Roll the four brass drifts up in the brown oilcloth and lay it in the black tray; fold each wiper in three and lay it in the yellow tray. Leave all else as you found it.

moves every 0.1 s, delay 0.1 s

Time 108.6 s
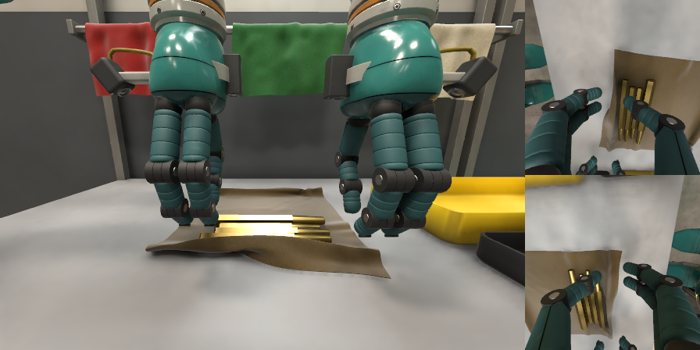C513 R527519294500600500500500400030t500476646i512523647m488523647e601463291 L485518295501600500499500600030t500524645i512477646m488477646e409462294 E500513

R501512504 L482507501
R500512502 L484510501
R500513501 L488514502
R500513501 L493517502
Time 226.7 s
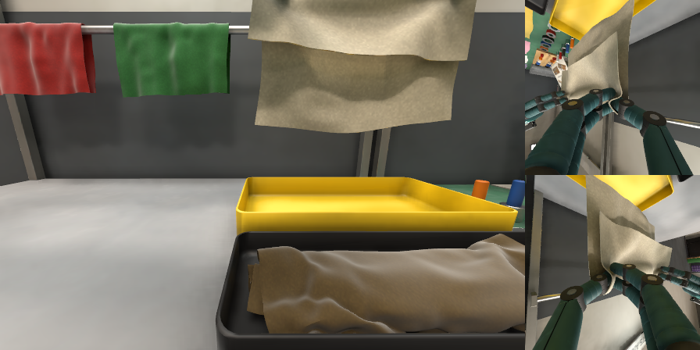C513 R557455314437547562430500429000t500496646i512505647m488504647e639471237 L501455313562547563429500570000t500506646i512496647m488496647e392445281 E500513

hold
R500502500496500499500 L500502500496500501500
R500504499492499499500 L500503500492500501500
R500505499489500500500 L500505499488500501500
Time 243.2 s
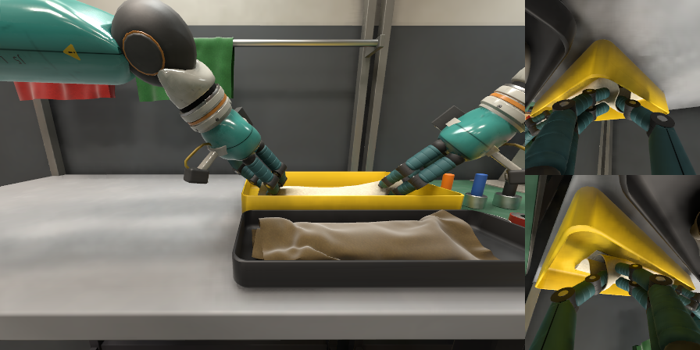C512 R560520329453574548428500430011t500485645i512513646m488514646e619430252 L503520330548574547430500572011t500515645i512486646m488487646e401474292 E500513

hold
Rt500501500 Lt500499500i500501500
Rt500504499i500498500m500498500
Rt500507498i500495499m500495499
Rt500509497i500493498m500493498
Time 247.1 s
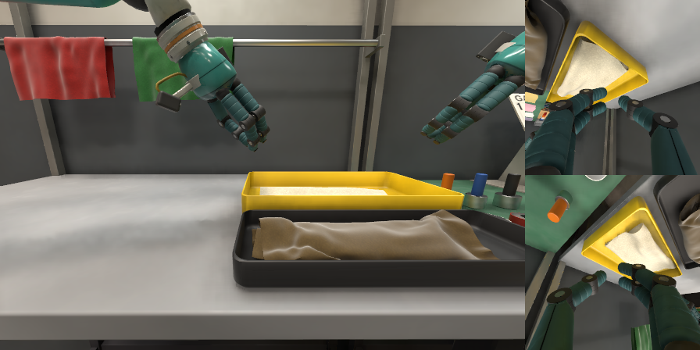C512 R578495331456579542436505424016t500483646i512516647m488516647e629434238 L496499334549579537440500580016t500517646i512484647m488484647e397459289 E500513

R520496496500501499500e508509490
R519497495500501499500e509512489
R517498495e509514491
R515500495e508516493
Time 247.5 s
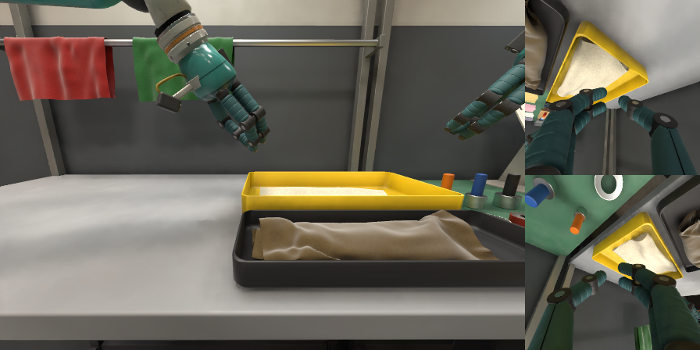C512 R587493329458580543434506425016t500483646i512516647m488516647e634440232 L496500334549579537440500580016t500517646i512484647m488484647e397460289 E500513

R513503496499500499500e508517495
R510505496499499499500e507519498
R507506497498498499500e507520501
R503507497498497499500e506521504
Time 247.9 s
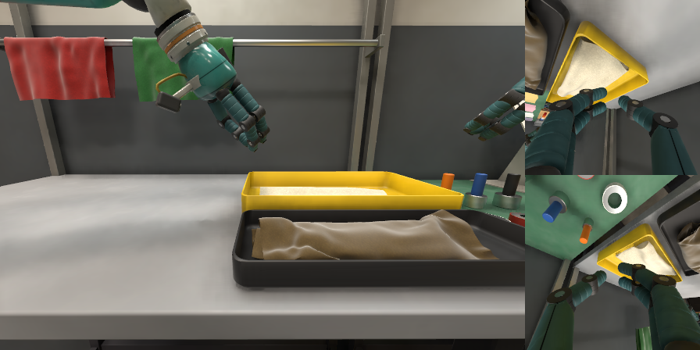C512 R592494328459581542435506424016t500483646i512516647m488516647e636446231 L496500334549579537440500580016t500517646i512484647m488484647e397460289 E500513

R498507499498496499500e505522507
R495510500497495499500e503521511
R491509502497494499500e501521515
R487508503497493498500e499520519
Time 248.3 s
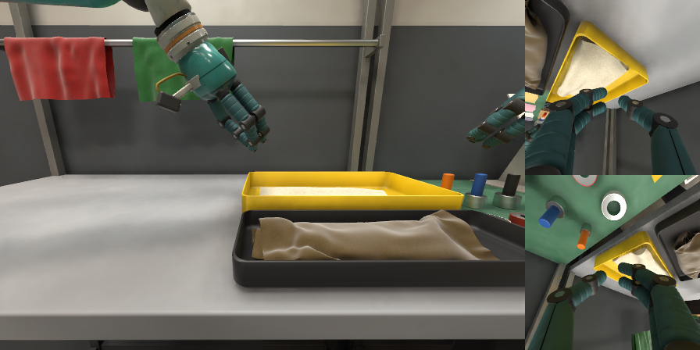C512 R591498327457583536440504420016t500483646i512516647m488516647e638457236 L496500334549579537440500580016t500517646i512484647m488484647e397460289 E500513

R485508504497492497500e498518519
R482506505498491496500e495516523
R479506505498491495500e493512525
R477503505498491495500e491510527
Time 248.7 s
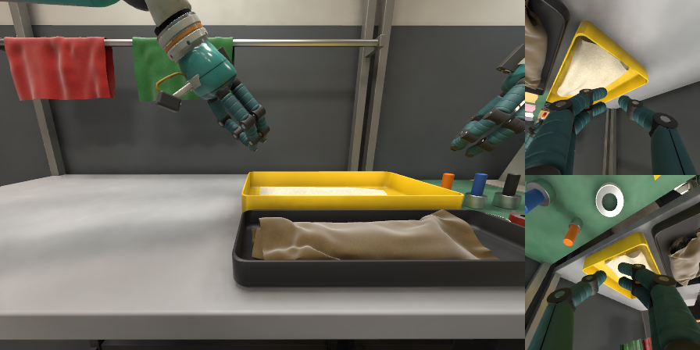C512 R585502329457586527451503413016t500483646i512516647m488516647e636464246 L496500334549579537440500580016t500517646i512484647m488484647e397460289 E500513

R476501506499490494500e489506528
R476502506499490493500e488505528
R476496506500490492500e486499528
R477496505500491491500e485497527
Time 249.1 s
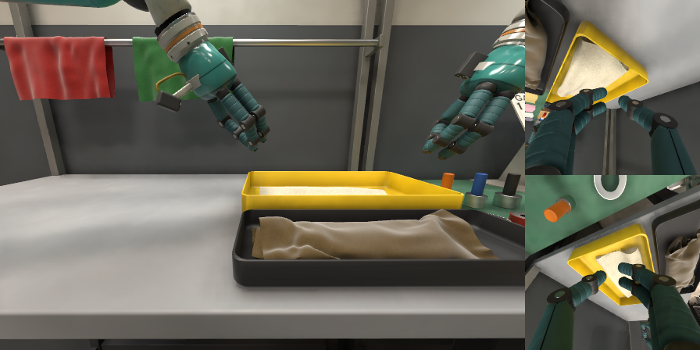C512 R575502331463591520464506407016t500483646i512516647m488516647e631466258 L496499334549579537440500580016t500517646i512484647m488484647e397460289 E500513

R478494506500491490500e484493526
R479493505500491490500e484492524
R481491505501492490500e483491523
R483490505502493490500e484490520
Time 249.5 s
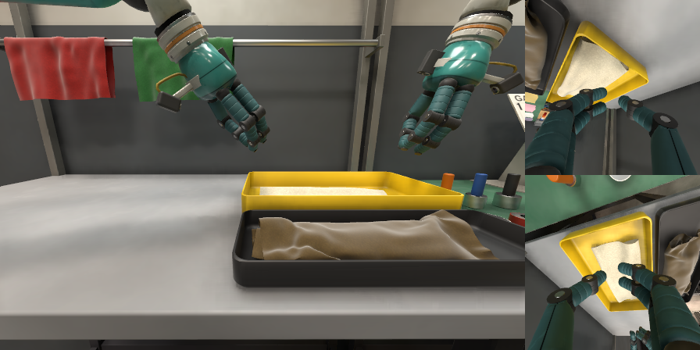C512 R566499333474595515478510403016t500483646i512516647m488516647e624462269 L496500334549579537440500580016t500517646i512484647m488484647e397459289 E500513

R484490504502494490500e484488518
R486490503502494490500e485489516
R488488503503495491500e486486513
R490491503502496492500e487487511
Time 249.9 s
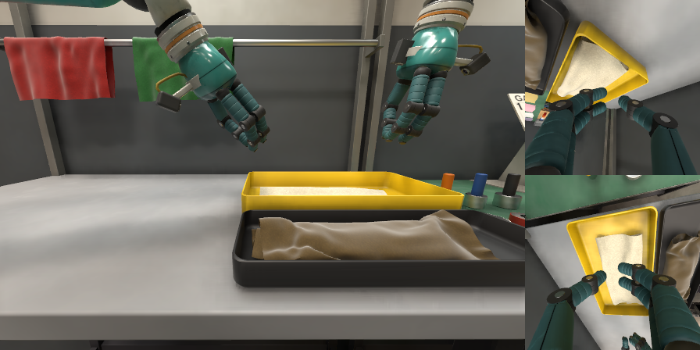C512 R560495335485598516488515402016t500483646i512516647m488516647e619459274 L496499334549579537440500580016t500517646i512484647m488484647e397460289 E500513

R491489503503496493500e488487509
R492491502502497493500e490492508
R494494501502498494500e491493507
R496494501501498495500e493494505
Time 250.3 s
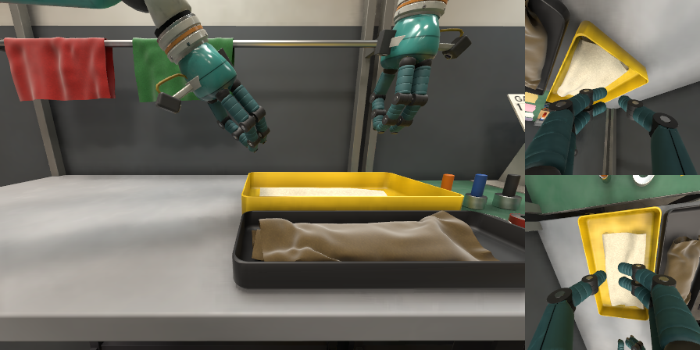C513 R554494336495598519496519402016t500483646i512516647m488516647e612457279 L493503332549579537439500579016t500517646i512484647m488484647e395463287 E500513

R497494501501499497500e495494503
R498497501501499498500
hold
hold
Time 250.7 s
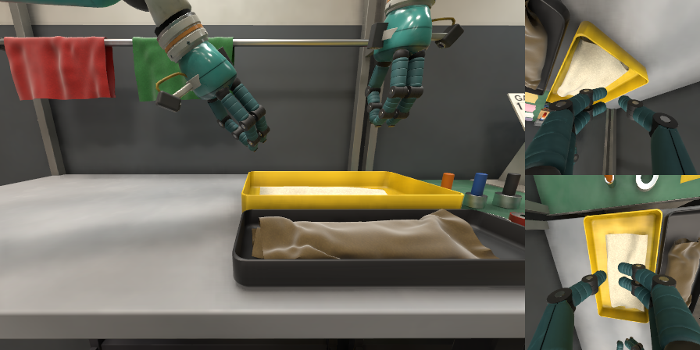C512 R555489337500598521498521402016t500483646i512516647m488516647e612451280 L496499334549579537440500580016t500517646i512484647m488484647e397460289 E500513

hold
R501504501t500497500i500503500m500503500 L501500501500502503500t500503500i500497500m500497500
R501508503499500500500 L502500501500505506500
R501512505497500500500i500503500 L505500501499508509500m500498500
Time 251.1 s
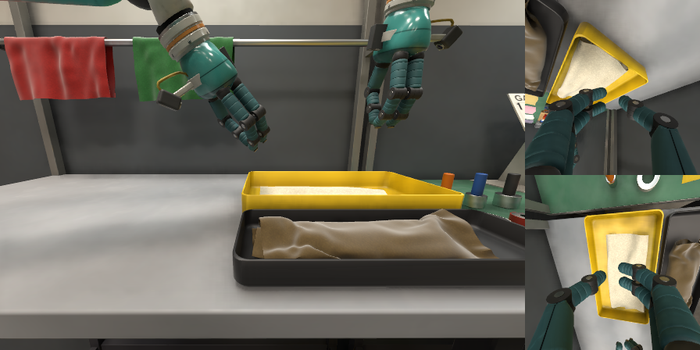C512 R555490337501598521499521402018t500482646i512517647m488517647e612451280 L496499334548580536441498581018t500518646i512483647m488482647e397459289 E500513

R501515506497500501500 L506501502498510512500
R501516507497500501500 L507501503498511513500
R501516506498500500500 L507502504498511513500
R501516505498500500500 L507503505499511512500
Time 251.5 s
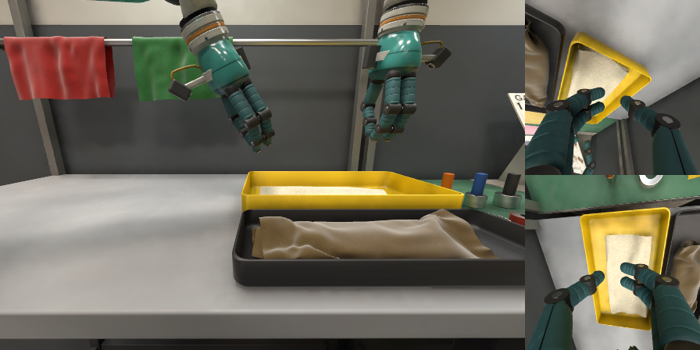C512 R556496340500599516499516401022t500480646i512519647m488519647e611454282 L498500335538588527455492589022t500520646i512481647m488481647e405456294 E500513

R501516505497500500500 L506503505499511512500
R501516505497501500500 L506504505499511513500
R500516505498501500500 L507505506498510513500
R500517504498500500500 L508506507498510513500
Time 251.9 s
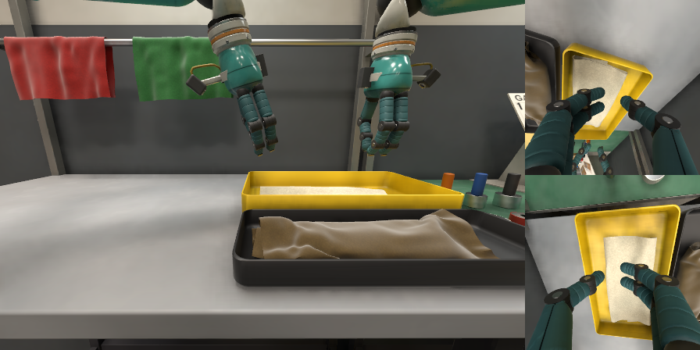C512 R556503342500599512498512401022t500480646i512519647m488519647e609457283 L501502337525595520473487595022t500520646i512481647m488481647e415454298 E500513

R500517504498500500500 L508506507499511513500
R500517503498500500500 L507507507499511513500
R500516503498500500500 L507509507499510512500
R500516503498500500500 L508513508497509511500
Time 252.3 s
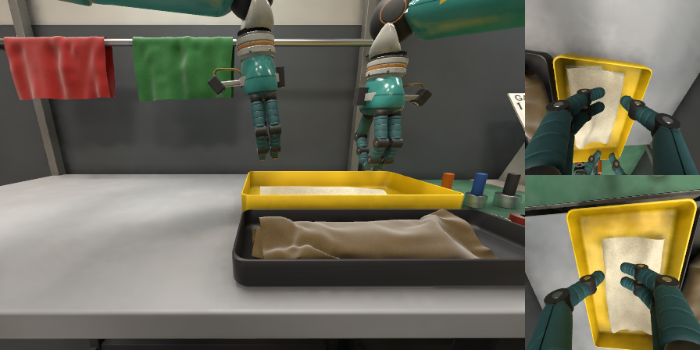C512 R556511343500600509498509400022t500480646i512519647m488519647e608462285 L504505340507599515493486599022t500520646i512481647m488481647e432452301 E500513

R500516502498500500500 L508518509496508509500
R501515502 L507524510496505505500
R500513501499500500500 L505528509496501502500
R499510501 L504525507496500500500
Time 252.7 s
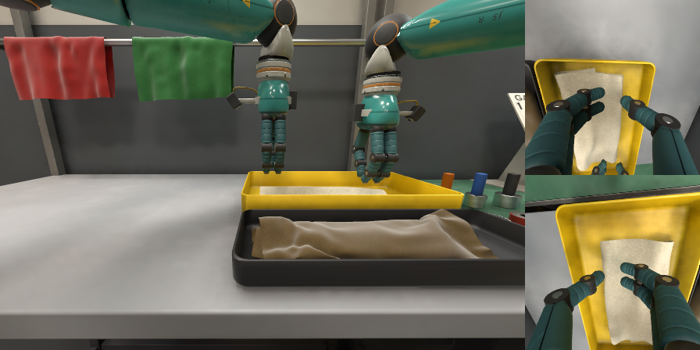C512 R556517344500600506498506400022t500480646i512519647m488519647e607464286 L506513343500600509502491600022t500520646i512481647m488481647e440455302 E500513

R500507501499500500500 L502518505
L501509503499500500500
R500501500
hold
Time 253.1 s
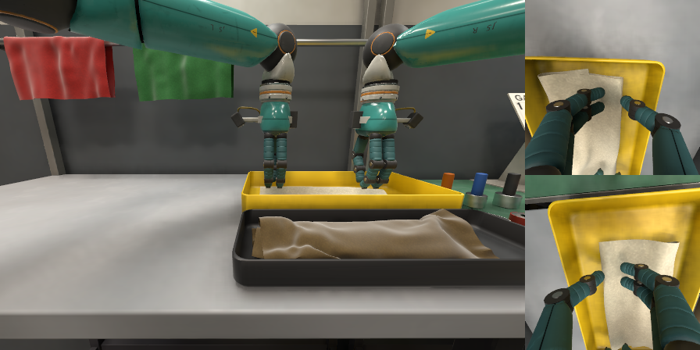C512 R556520344500600505498505400022t500480646i512519647m488519647e607466286 L507520345500600505502495600022t500520646i512481647m488481647e444460303 E500513

hold
R502501500499500500500 L500501499
R504502500498500500500 L500503499498500500500
R506504500497500500500 L500505499497500500500
R506505500497500500500 L501507499497500500500
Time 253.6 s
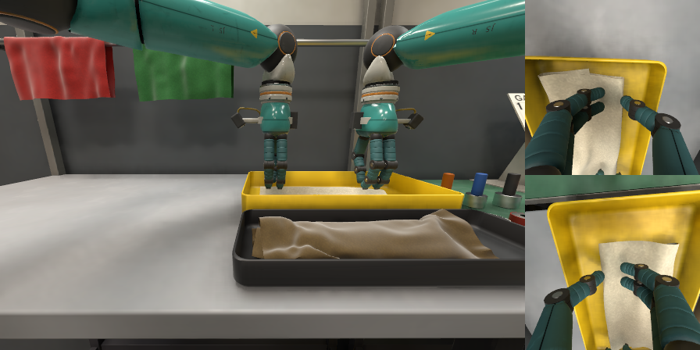C512 R557520344500600504498504400022t500480646i512519647m488519647e607466286 L507520345500600504502496600022t500520646i512481647m488481647e444461303 E500513

R504507500497500500500 L501508499498500500500
R502508500497500500500 L500508499498500500500
R501509500498500500500 L499508499
R501508500 L499508499
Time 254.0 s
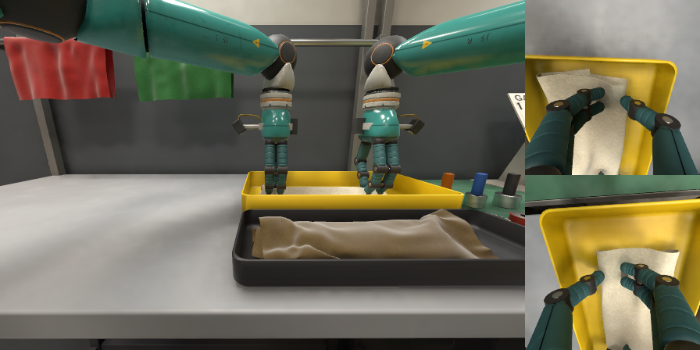C512 R559523344500600499498499400022t500480646i512519647m488519647e606468287 L507524344500600500502500600021t500520645i512481647m488481647e446463303 E500513

R500506500 L500506500
R500505500
L500504501
Li500499500m500499500
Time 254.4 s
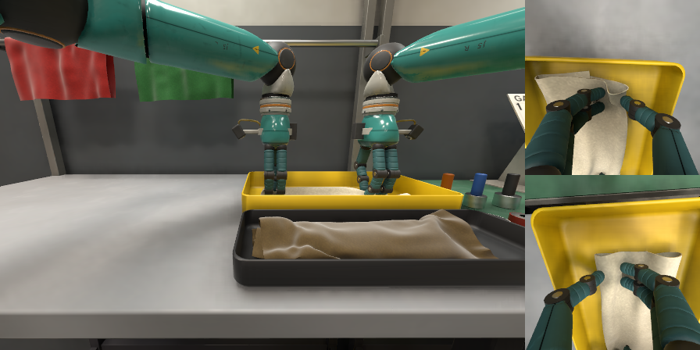C512 R559525344500600499498499400021t500480646i512518646m488518646e606468287 L507525344500600500502500600021t500520645i512482646m488482646e446464303 E500513

hold
Ri500501501m500501500 Li500498501
Rt500501500 Lt500499500m500499501
R500504500t500505500i500497501m500496501 L500503500t500495500i500503501m500503501
R500504498m500497501 L500503499
R500503497t500505500i500496501m500496501 L500503498t500495500i500504501m500504501
R500503498t500505500i500496500m500495500 L500503498t500495500i500504500m500505500
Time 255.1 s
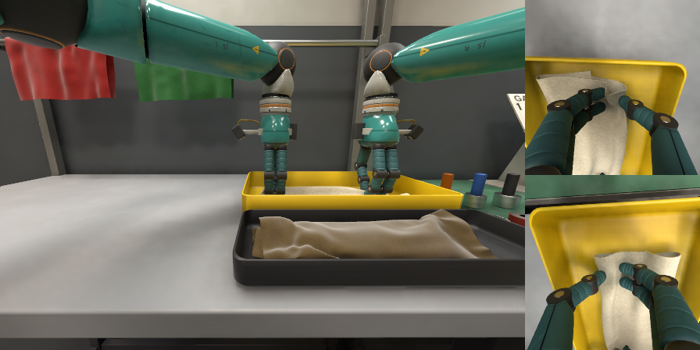C512 R559525344500600499498499400016t500483646i512516646m488516646e606468287 L507525344500600500502500600016t500517646i512484646m488484646e445464303 E500513

R500503498t500506499i500496500m500495500 L500503498t500494499i500504500m500505500
R500503497t500507499i500495500m500495500 L500503497t500494499i500504500m500505500
R500503497t500502499m500495500 Lt500499499i500504500m500505500
Ri500496500m500495500 Li500504500m500505500
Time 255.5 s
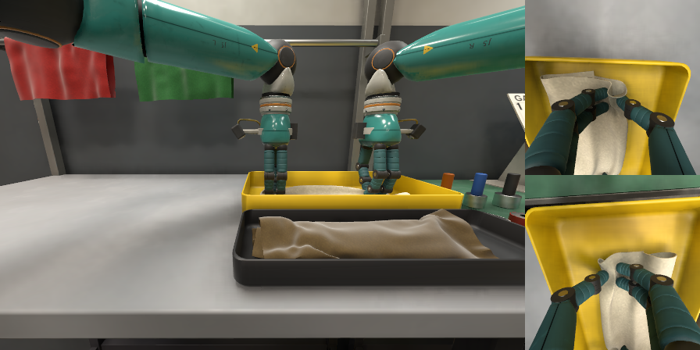C512 R559525343500600499498499400007t500487646i512512646m488511646e607468286 L507525343500600500502500600008t500514646i512488646m488489646e444464303 E500513

Ri500496500m500495500 Li500504500m500505500
Ri500496500m500495500 Li500504501m500505500
R501503501i500496500m500495500 L500503501i500504500m500505500
Ri500496500m500495500 Li500505500m500505500
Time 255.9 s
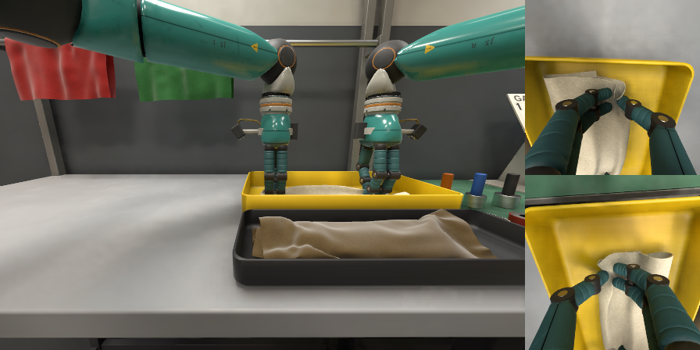C512 R558525342500600499498499400004t500486646i512508646m488506647e607468286 L507525342500600500502500600006t500515646i512492646m488493647e444464303 E500513

Ri500495500m500495500 Lt500499500i500505500m500506500
Li500505500
Ri500495500 Li500505500
Ri500499500 Lt500495498i500503498m500503498
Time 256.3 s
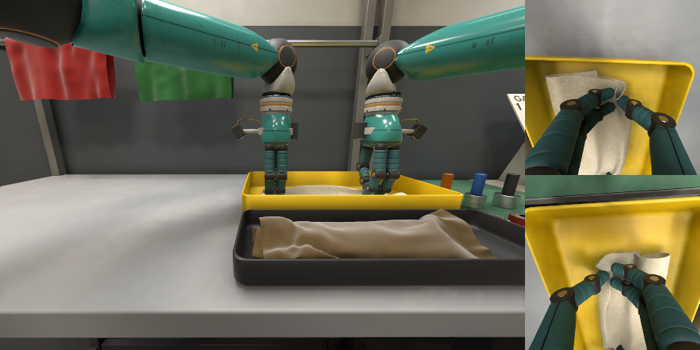C512 R559525342500600499498499400001t500486646i512505647m488502647e607468286 L507525342500600500502500600003t500516646i512495647m488497647e444464303 E500513

Rt500505498i500497498m500496498 Lt500491497i500505497m500506497
Rt500509497i500494497m500494497 Lt500489496i500506497m500507496
Rm500493497 Lm500507497
Rm500494497
